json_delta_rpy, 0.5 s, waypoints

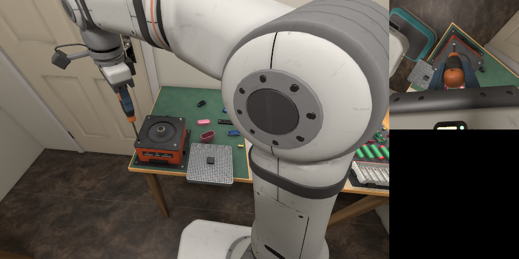R 346 399 273, 0 0 -100, 72 69 0, 31. Base. Head 8 48. Camera 2 161 579, 66 9 -74, 14 -99 0

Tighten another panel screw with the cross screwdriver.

{"arm": {"position": {"x": 1.7, "y": 4.1, "z": 1.3}, "rotation": {"roll": -0.2, "pitch": -0.1, "yaw": 63.4}, "grip": 0.20}}
